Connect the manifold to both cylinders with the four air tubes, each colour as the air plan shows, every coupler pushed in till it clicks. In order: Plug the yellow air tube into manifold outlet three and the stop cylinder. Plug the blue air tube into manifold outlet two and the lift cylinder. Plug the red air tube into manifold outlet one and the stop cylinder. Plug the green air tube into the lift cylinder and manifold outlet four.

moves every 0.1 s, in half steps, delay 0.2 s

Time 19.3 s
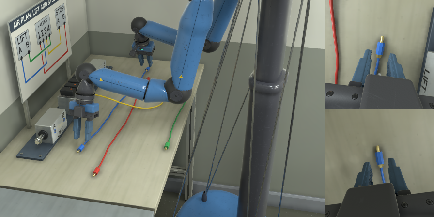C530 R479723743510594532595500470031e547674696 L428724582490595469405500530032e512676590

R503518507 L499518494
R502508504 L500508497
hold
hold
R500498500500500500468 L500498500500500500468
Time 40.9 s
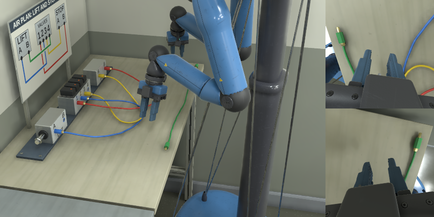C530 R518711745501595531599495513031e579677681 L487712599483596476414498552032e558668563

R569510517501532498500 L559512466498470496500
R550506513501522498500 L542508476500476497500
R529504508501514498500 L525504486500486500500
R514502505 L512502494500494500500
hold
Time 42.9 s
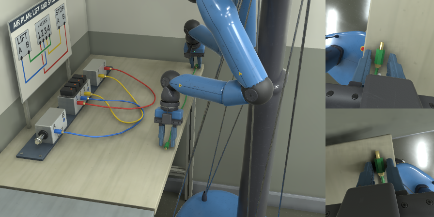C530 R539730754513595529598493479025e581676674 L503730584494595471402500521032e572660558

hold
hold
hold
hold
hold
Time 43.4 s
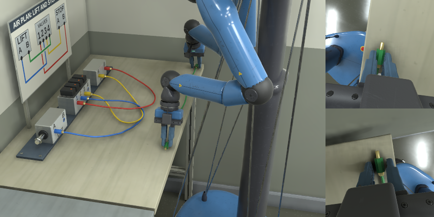C530 R539729754513595529598493479025e581676674 L503730584494595471402500521014e572660558

hold
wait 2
R500498500 L500498500
R498488496500498500500 L500488503500504500500
R496476492500492500500 L503474507500508500500
R492458484499486502500 L500456510500514500500
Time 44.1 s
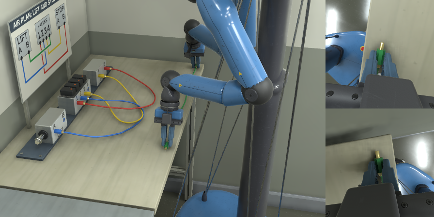C530 R539729754513595529598493479014e581676674 L503730584494595471402500521014e572660558

R485442472498478503500 L498444513500520500500
R481440462498472503500 L489440512498528499500
R474444454498468503500 L481442509495534497500
R461450445496466502500 L471448509495534497500
R450456440496464502500 L463456510495534497500
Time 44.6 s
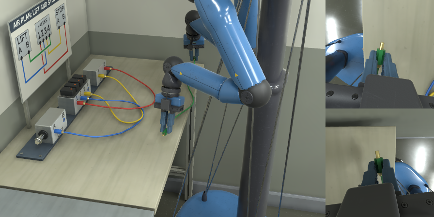C530 R535715747505595530600495499014e585676672 L502716587488595472408501540014e569658552

R442462434498466503500 L455464512495534497500
R435468429497468505500 L449468510495532497500
R431474428497468505500 L446474510497530498500
R428478429496470502500 L446478513500530497500
R426482428496472502500 L445482515500530497500
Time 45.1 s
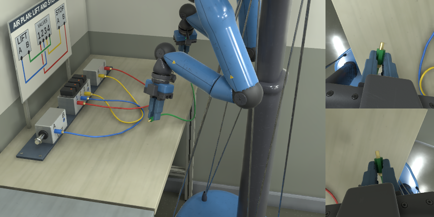C530 R520704728493596528595498531014e590675676 L490705590482595472426506567014e565664561

R423486428497472505500 L444484514501528498500
R423490428497472505500 L442488513503526500500
R422494430496472502500 L442492513503526500500
R421498431496472502500 L441496514503528500500
R420500433498472503500 L441498514503528502500
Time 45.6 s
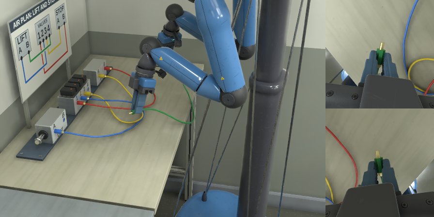C530 R499700709483596523583501556014e582677684 L474701594477595479447506585014e557671574

R420502433498474503500 L440502516503526502500
R419504435495474504500 L438504515503526500500
R416508435495472504500 L435506515503528500500
R415512437498472503500 L434510517503528500500
R414516441498472503500 L434514517502528501500
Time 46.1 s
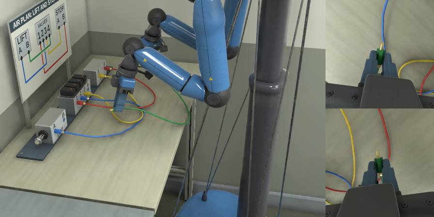C530 R477701690476596515565505576014e566677686 L457701599473596488471504596014e544676583

R415518444497470505500 L432518516503528502500
R415522447497468505500 L432522516504530501500
R414526451497468505500 L432526516503532500500
R415532457497468505500 L431532517502532501500
R420536465498470503500 L434536517503530502500
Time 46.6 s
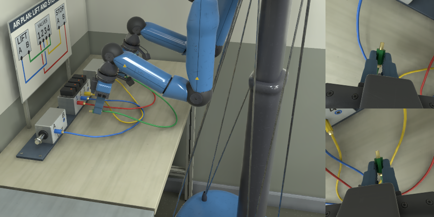C530 R454706675471595505540508591014e548674683 L438707603472596499500501600014e530678588

R429540479498478503500 L441538514503522502500
R440540491498490503500 L447538512502510501500
R458530497499496502500 L464530509502504501500
R474518501 L479518505
R488508503 L492508501
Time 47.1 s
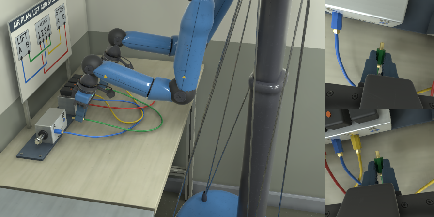C530 R434716668468595497521510597014e533669681 L421717607472596506520499598014e516677590

hold
R500500500
hold
R497500500
R491500506500498500500 L493500500
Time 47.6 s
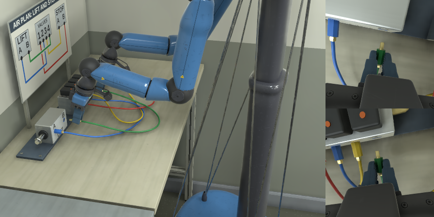C530 R432718668468595497521510597014e530667680 L419719608471595507520499598014e514677591

R486500510 L484500498
R481500509 L480500500501502498500
R481500506 L480500500
R482498504 L482500502
R482498504 L483498503
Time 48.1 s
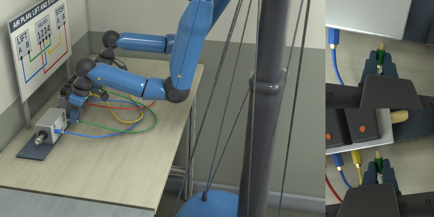C530 R429719670468595497520510597014e527666681 L416719608472596508521499598014e511676591

R485500504 L485498504
R482500504 L482498504
R478500504 L478500504
R475500504 L475500504
R472500505 L474500506
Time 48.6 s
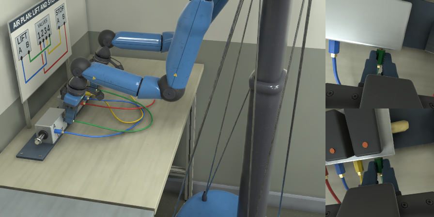C530 R425718671469595497520510597014e523663681 L412719608473596507521498598014e506675592

R469500505 L471500506
R475500504 L474500506
hold
R485500504 L486500502
R494500501 L494500501
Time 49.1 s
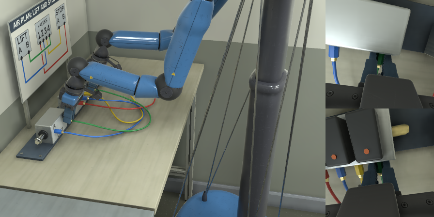C530 R424718671470595497520510597013e520661681 L411719608473596507521498598014e503674592

R500500500 L503500500
R506500499 L506500499
L506498499
hold
hold
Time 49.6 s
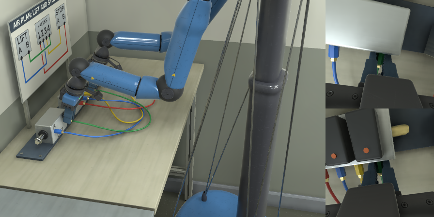C530 R424718671468595497520510597013e522663681 L411719608472596508521498598014e506675592

hold
R506500499500500500518 L506498499498500499518
R506500499
hold
hold
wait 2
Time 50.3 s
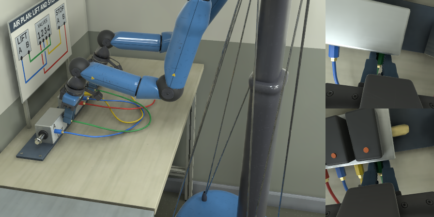C530 R424719671468595497520510597018e523663681 L411719608472596507521499598019e506675592

R500496500 L503498500
R502490501 L503490500
R506478502 L506478499
R518460503 L517460497
R530444506 L529444494
